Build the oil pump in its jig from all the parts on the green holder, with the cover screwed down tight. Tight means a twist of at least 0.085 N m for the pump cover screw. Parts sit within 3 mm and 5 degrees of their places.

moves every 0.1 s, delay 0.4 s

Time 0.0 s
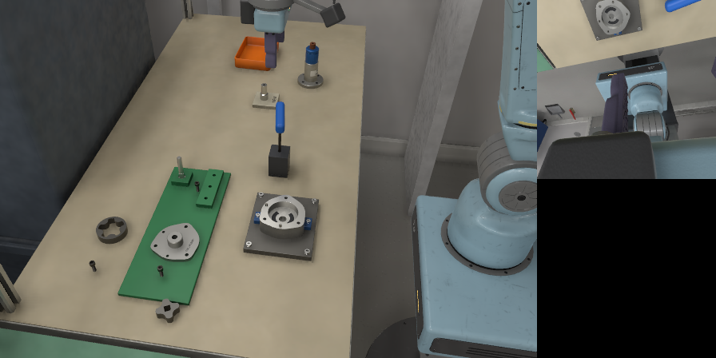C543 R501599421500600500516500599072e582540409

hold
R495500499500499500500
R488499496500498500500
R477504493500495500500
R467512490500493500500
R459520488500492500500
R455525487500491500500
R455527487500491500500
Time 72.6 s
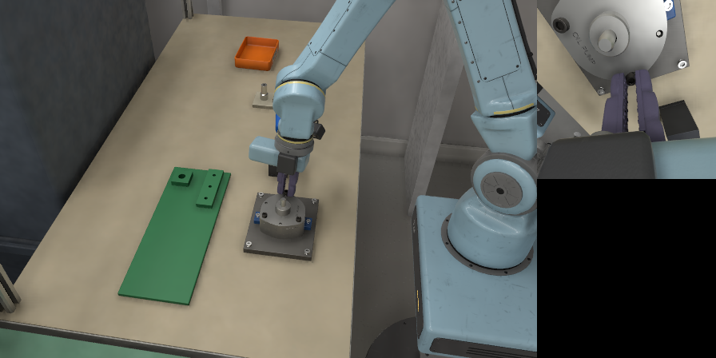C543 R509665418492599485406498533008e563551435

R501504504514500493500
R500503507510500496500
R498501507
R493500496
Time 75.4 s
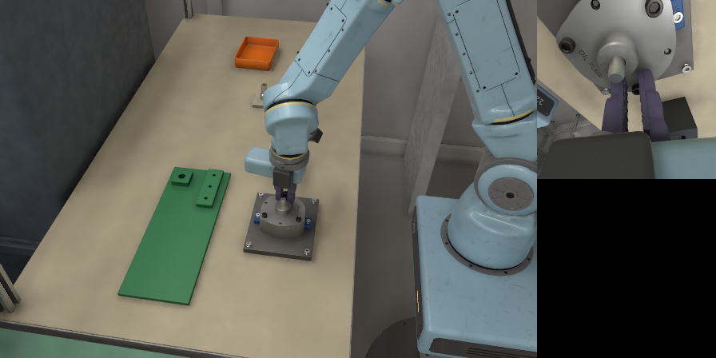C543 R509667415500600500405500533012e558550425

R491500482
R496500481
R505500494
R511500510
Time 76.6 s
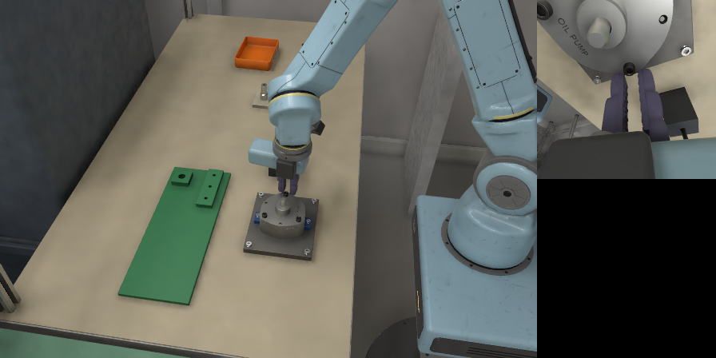C543 R509667421500600500406500533011e559551428

R509500519
R502500517
R494500505
R489500491
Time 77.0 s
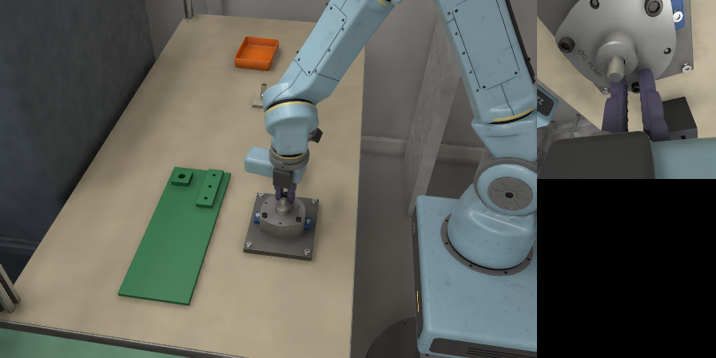C543 R509667415500600500406500533013e558550425

R491500482
R496500479
R501500483
R509500506
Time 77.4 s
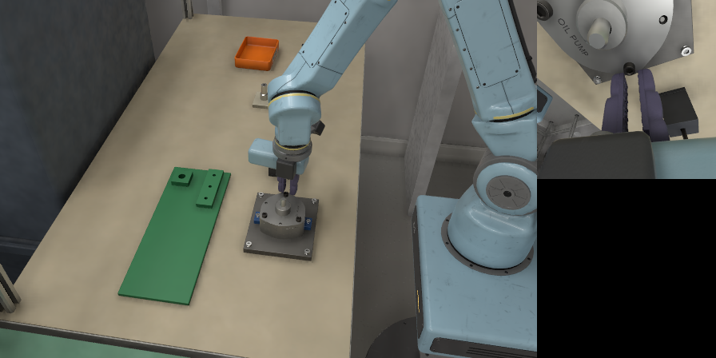C543 R509667421500600500406500533011e559551428

R509500519
R504500515
R498500503
hold
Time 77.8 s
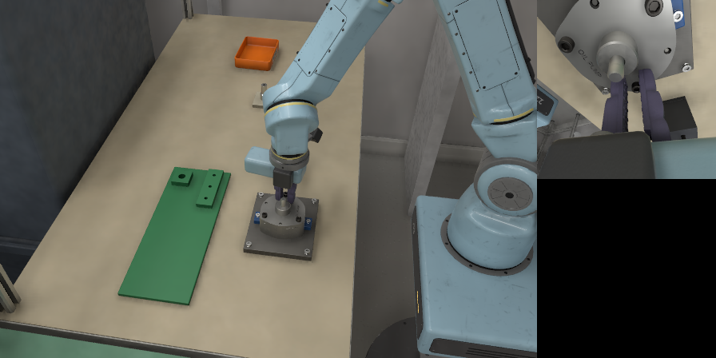C543 R509667415500600501406500533012e558550425

hold
hold
hold
R500498500500500500503
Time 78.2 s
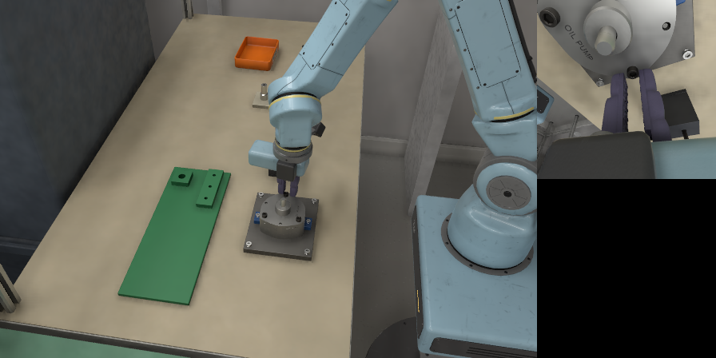C543 R510667419500600500406500533011e559550427

R500495500
R500488500
R500480501
R500468504500499500500
R500459508500497500508
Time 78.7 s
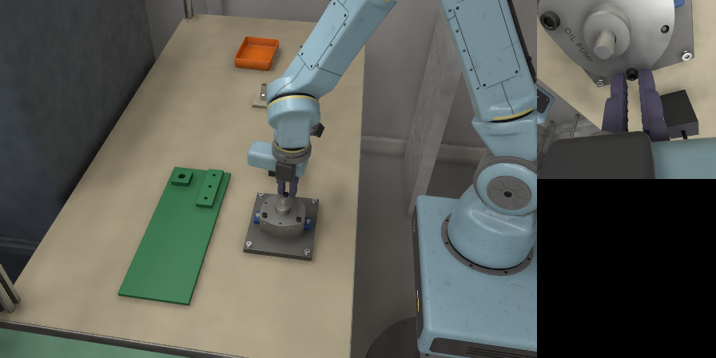C543 R509667419500600500406500533012e559550427

R499455517500495500500
R499455526500492499509
R499461536499489499500
R498469543499486500506
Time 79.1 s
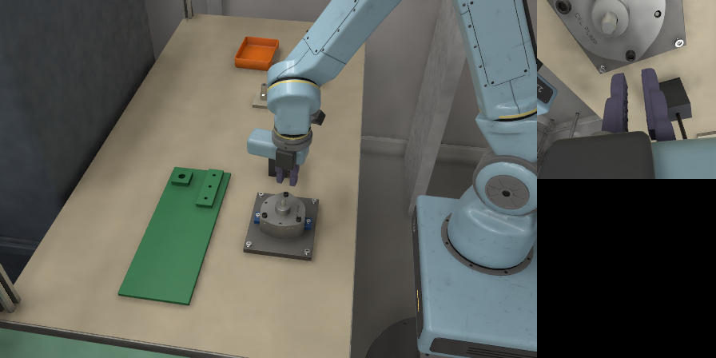C543 R509658420500600500405500532014e566547426

R498482545500486500500
R499494540500487499500
R499504528500491499500
R499509516500495500500
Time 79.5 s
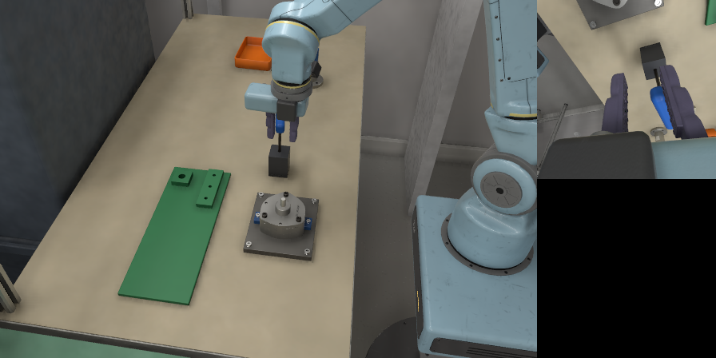C543 R509639430500600500402500522029e577543424

R500507506
hold
hold
hold
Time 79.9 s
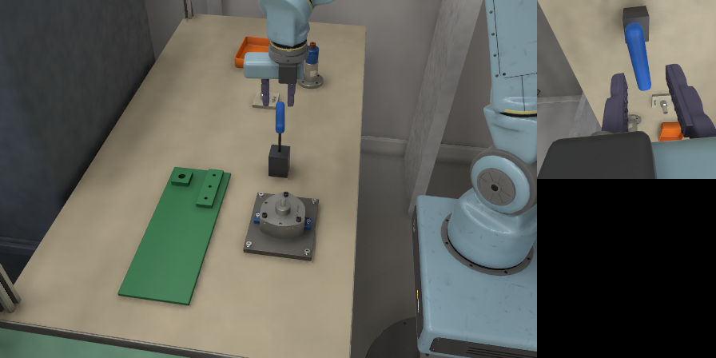C543 R508635447500600500400500503034e578544430

R499507501
R498514502500501500500
R498522502
R499525501
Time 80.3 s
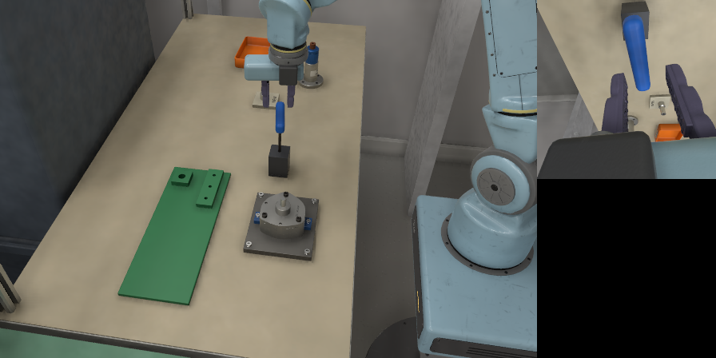C543 R508636449500600500400500502034e577544431

R500524500
R500521500
R500516500
R499511500
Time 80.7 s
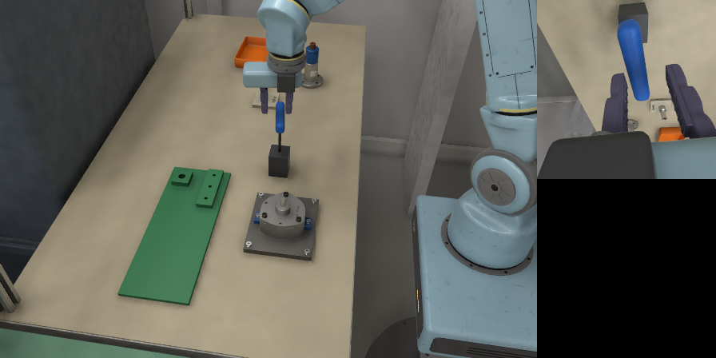C543 R507642449500600500400500503034e574546434

R499506500
R500502500
hold
R500500500500501500487
